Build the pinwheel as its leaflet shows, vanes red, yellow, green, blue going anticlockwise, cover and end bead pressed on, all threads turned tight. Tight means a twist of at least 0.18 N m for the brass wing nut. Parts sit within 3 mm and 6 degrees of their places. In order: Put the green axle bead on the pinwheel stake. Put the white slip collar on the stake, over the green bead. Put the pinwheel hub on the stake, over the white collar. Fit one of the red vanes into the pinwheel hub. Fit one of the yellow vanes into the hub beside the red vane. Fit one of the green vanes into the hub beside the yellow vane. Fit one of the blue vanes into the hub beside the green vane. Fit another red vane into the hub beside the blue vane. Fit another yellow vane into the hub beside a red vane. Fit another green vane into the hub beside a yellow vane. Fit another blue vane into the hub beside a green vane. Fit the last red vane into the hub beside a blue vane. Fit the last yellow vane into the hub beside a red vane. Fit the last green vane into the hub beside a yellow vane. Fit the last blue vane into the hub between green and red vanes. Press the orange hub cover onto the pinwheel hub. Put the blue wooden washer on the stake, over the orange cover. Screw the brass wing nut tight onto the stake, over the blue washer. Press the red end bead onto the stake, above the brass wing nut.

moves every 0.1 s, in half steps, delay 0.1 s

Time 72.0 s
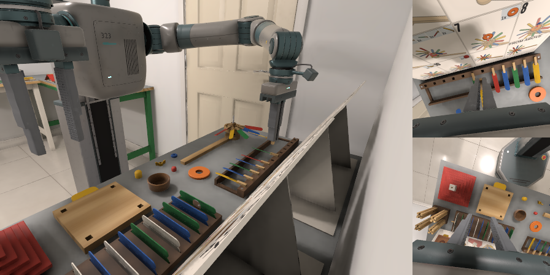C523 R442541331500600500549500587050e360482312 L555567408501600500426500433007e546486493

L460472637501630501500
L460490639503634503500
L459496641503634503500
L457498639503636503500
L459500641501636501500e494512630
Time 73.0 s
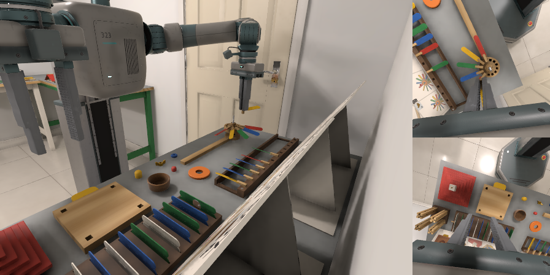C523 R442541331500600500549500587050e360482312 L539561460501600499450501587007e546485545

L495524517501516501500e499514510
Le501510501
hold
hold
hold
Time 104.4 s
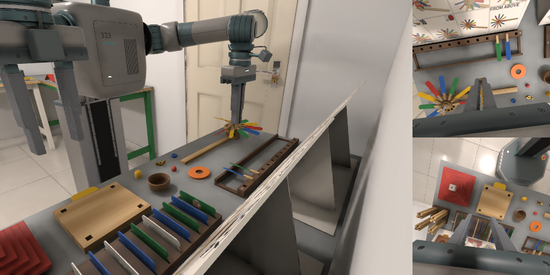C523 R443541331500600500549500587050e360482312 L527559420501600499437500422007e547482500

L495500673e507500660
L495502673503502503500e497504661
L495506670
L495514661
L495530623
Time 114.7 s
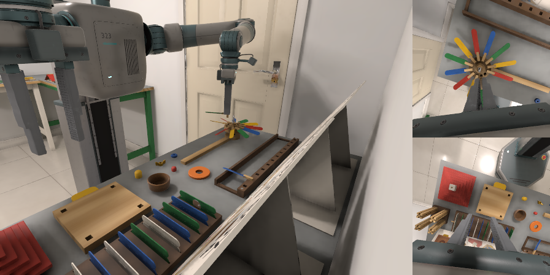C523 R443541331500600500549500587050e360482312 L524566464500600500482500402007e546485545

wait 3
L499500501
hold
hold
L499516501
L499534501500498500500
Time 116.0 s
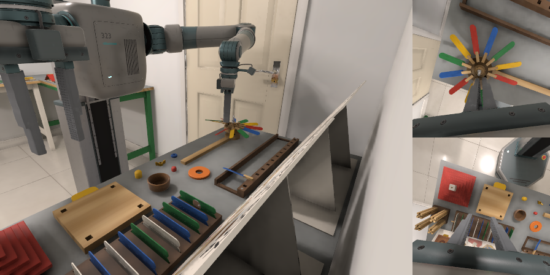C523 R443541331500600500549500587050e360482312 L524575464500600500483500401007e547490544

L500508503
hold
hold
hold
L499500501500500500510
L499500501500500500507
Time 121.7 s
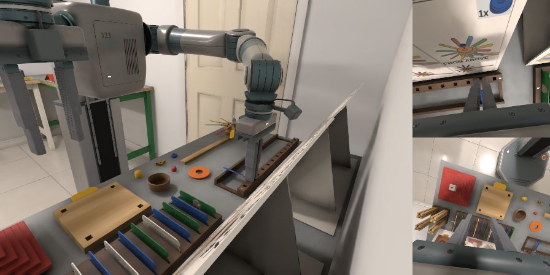C523 R443541331500600500549500587050e360482312 L534585375499600500438500422007e531501460

L498402517500494500500
L496378535500488500500
L491380572500476500500
L488400608500464500500
L486436642501454501500
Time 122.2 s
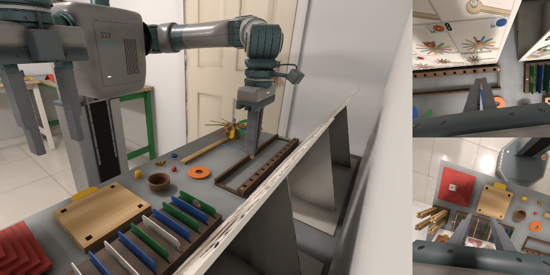C523 R442541331500600500549500587050e360482312 L533566382500600499445500417007e535490465

L483466662501446501500e555460639
L481486670501442501500e548470643
L481496673503442503500e540474646
L481498673503442503500e531482647
L481500673503442503500
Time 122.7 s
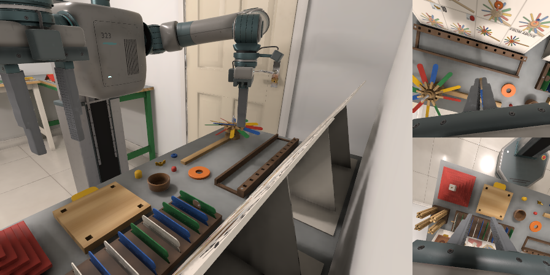C523 R443541331500600500549500587050e360482312 L530559413501600499479499402007e546481494

L481500673501440501500
L481502673501440501500
L481506670501442501500
L480512659501446501500
L485530622503458503500
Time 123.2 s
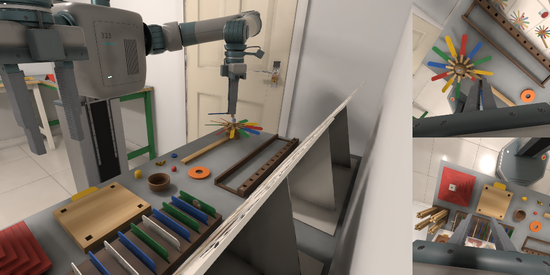C523 R443541331500600500549500587050e360482312 L526560447501600499520499402007e548479526

L490544579503474503500e494522564
L495538540e498516526
L496522516e500510508
L497508506500498500500
hold
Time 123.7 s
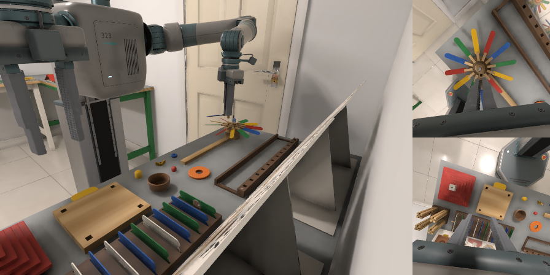C523 R443541331500600500549500587050e360482312 L524566460499600500534500406007e547482540

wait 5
L499500501
hold
hold
L500516500
L500532500500498500500
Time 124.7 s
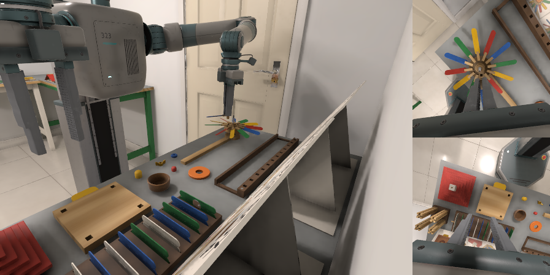C523 R443541331500600500549500587050e360482312 L524566460499600500535500406007e547483541

L499546501
L499548501
L500542503499498499500
L500532503
hold
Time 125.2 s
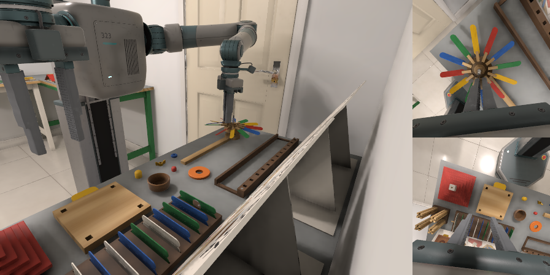C523 R443541331500600500549500587050e360482312 L524574460499600500536500407007e548488539

L499508501
hold
hold
hold
L499498501500500500510
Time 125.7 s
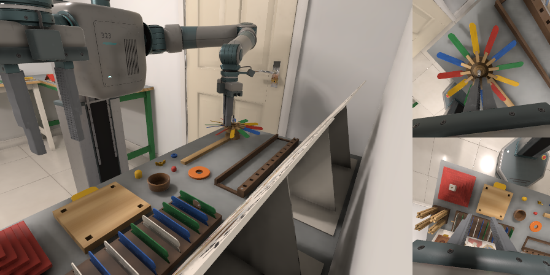C523 R443541331500600500549500587050e360482312 L524577460500600500536500407007e548490539

L499498501500500500507
hold
L500498503
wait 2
L499494501
L499472501
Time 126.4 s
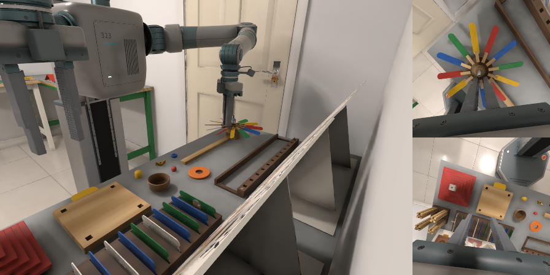C523 R443541331500600500549500587050e360482312 L524577460500600500536500407014e548490539

L497444500500500500504e496460499
L493414487500502500500e496444487
L485402466500506500513
L469430423500512500500
L454470383500516500514
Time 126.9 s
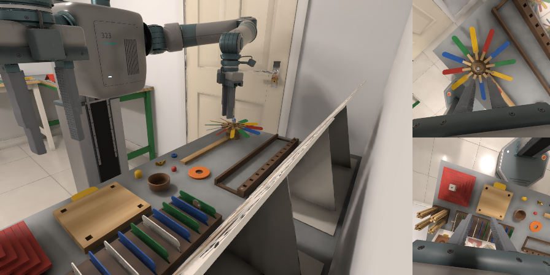C523 R443541331500600500549500587050e360482312 L524566458500600500535500406031e548482538

L442506355500520500500e504496326
L438524343500522500513
L435528340500522500500
L435530340499522499513
L436530341497524500500
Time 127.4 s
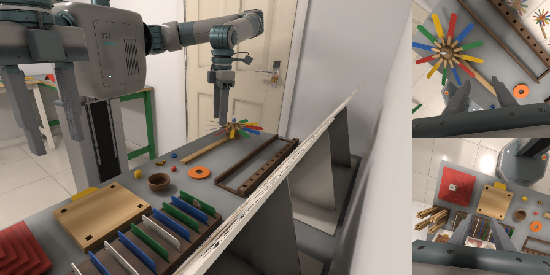C523 R443541330500600500549500587050e360482312 L514564430500600501522501403058e548480506

L436530341497524500512
L439540347497522500500e443536346
L445550358497520500500
L458562396497514500500
L475564437
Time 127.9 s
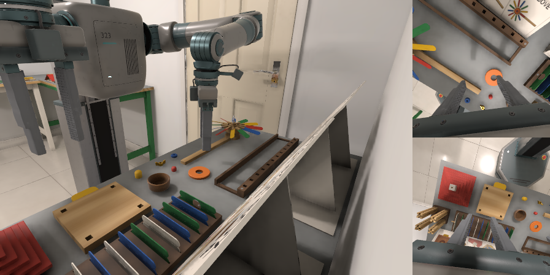C523 R443541331500600500549500587050e360482312 L501572398500600501507501400083e538487472

L490548473
L498526493
L500510500499502499500
hold
hold
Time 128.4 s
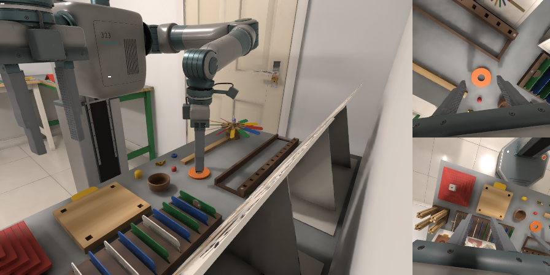C523 R443541331500600500549500587050e360481312 L498581390500600500503500400083e534493464

hold
L500518503
L500538503
L500554503
L499554501
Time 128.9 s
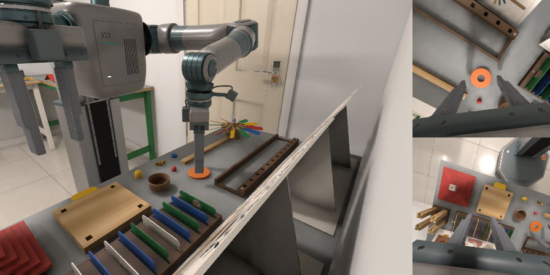C523 R442541331500600500549500587050e360482312 L498583390500600500502500400083e534495464

L500538503
hold
hold
L497500503497500500460
L497498503499500499460
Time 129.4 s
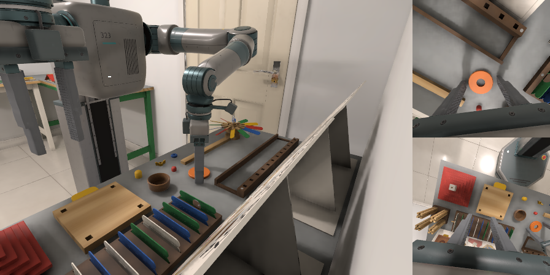C523 R443541331500600500549500587050e360481312 L498591390500600500502500400083e534500463

L499498501500500500460
L500498503500500500490
L500498503500500500490
L500498503500500500490
hold
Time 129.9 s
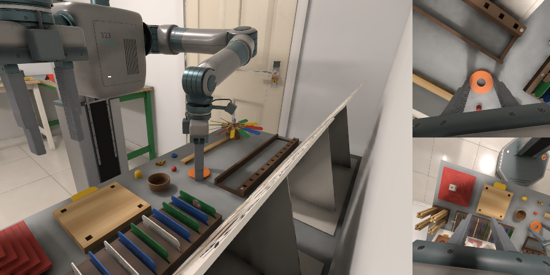C523 R443541331500600500549500587050e360482312 L498591390500600500502500400060e534500463

hold
hold
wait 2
L499472504
L502444510
L515410534
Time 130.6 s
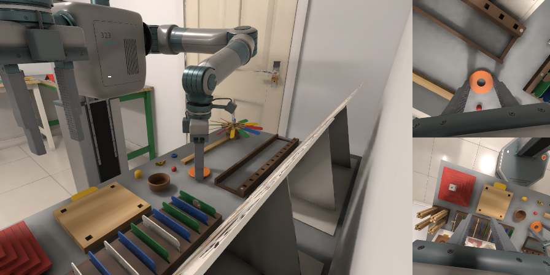C523 R443541331500600500549500587050e360482312 L498589390500600500502500400060e534499463

L530398564
L546410602
L558432628e555450628
L565454646e552462642
L569464653e548470657
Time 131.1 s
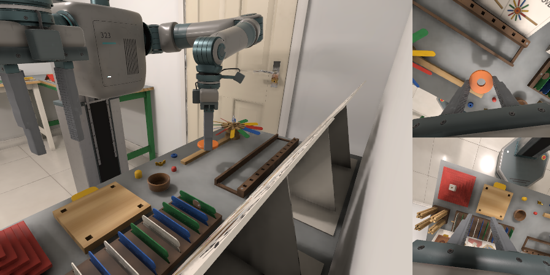C523 R443541331500600500549500587050e360482312 L506572406500600499502499400060e541488478

L569468656e538474662
L569468656
L569468656
L569468656
L569470653
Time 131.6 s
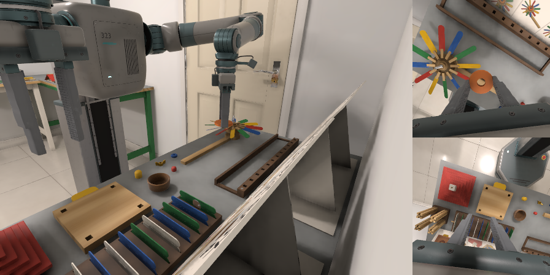C523 R443541331500600500549500587050e360482312 L520566437500600499502499400060e549482512

L565474646e486494664
L550490618e484502629
L534508583e486506587
L519514546
hold
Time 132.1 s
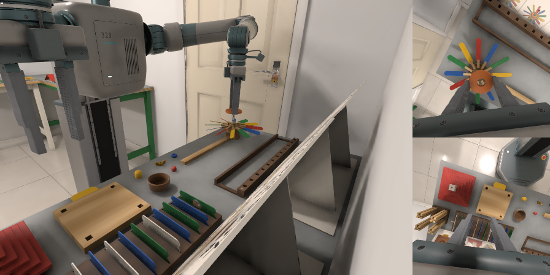C523 R442541331500600500549500587050e360482312 L531563461500600500502500400060e547482543

hold
hold
hold
L497520503
L497540503
L497554503
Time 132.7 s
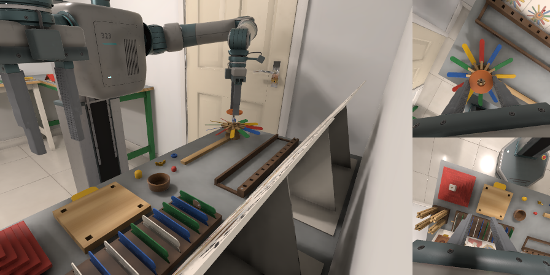C523 R443541331500600500549500587050e360482312 L531565463500600500502500400060e546483545

L500552503
L500542503
L499528501
L499516501
hold
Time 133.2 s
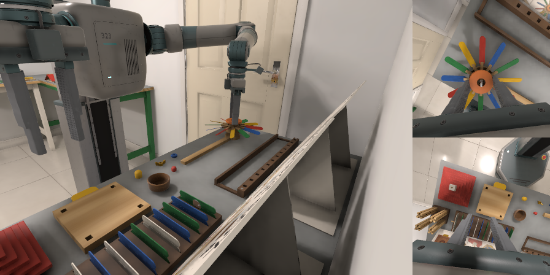C523 R443541331500600500549500587050e360482312 L531574463500600500502500400060e547488544

hold
hold
hold
L499504501
L499508501500500500515
hold
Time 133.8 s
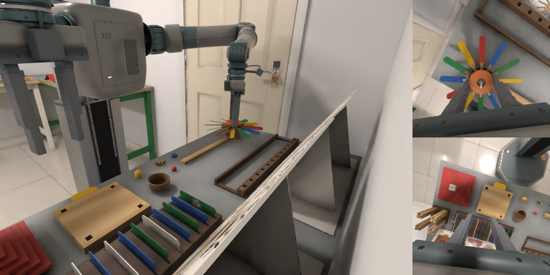C523 R443541331500600500549500587050e360482312 L531576463500600500502500400060e547489544

L500504503
hold
hold
hold
hold
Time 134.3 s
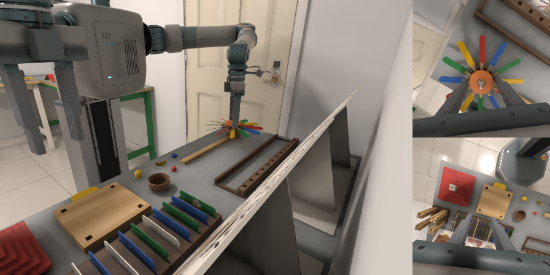C523 R443541331500600500549500587050e360482312 L531577463500600500502500400075e547490544

hold
L499496501
L499488501
L500480500
L501482501
hold
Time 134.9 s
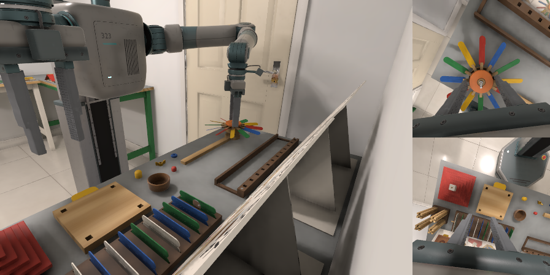C523 R443541331500600500549500587050e360482312 L531575463500600500502500400075e547489544

hold
hold
L499498501499500501460
L499498501499500501460
L497498503500500500474
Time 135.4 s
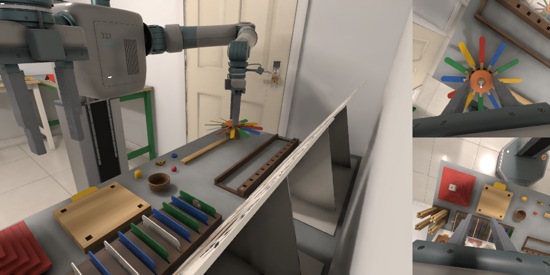C523 R443541331500600500549500587050e360482312 L532574463500600500502500400045e547489544

hold
L499500501
L499506501
L499512501
L499516501
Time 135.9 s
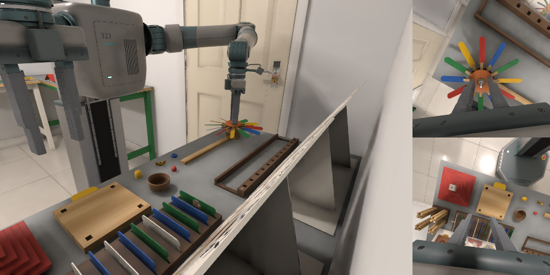C523 R443541331500600500549500587050e360482312 L532575463500600500502500400035e547489544

L500520503
L500526503
L500532503
Le503512497
hold
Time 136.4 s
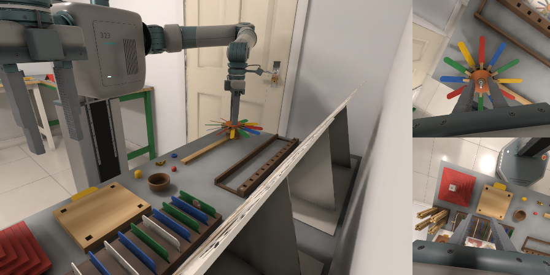C523 R442541331500600500549500587050e360482312 L531575463500600500502500400035e547489544

L500520503
L500510503
L500500503
L500494503
L500492503
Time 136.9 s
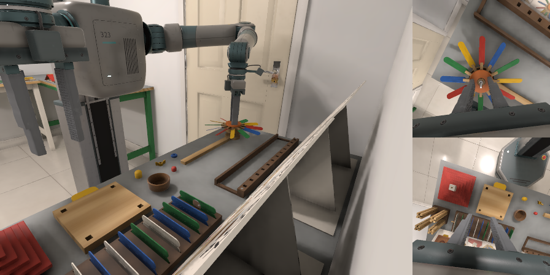C523 R443541331500600500549500587050e360481312 L532575463500600501502501400034e547489544

L499492504499498499540
hold
L497496503
hold
hold
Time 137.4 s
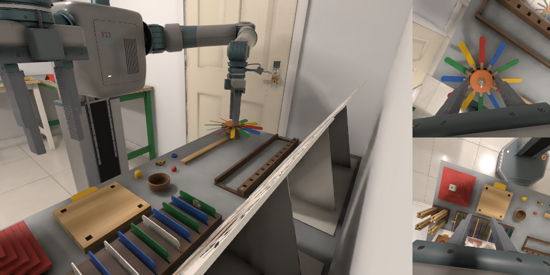C523 R442541331500600500549500587050e360481312 L532574463500600500503500400074e547488544

L499508501
L499516501
L499518501
hold
hold
hold
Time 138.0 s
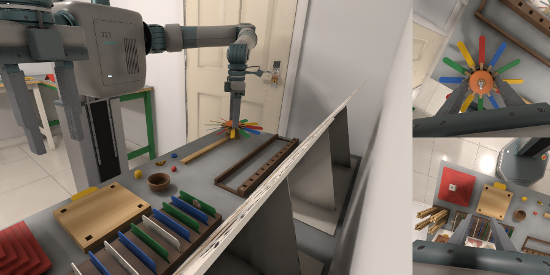C523 R443541331500600500549500587050e360481312 L532577463500600500503500400074e547490544

L500498503500500500460
L500498503500500500460
L500498503500500500460
L499498501500500500490
L499498501500500500490
L499492501500500500490
L499488501
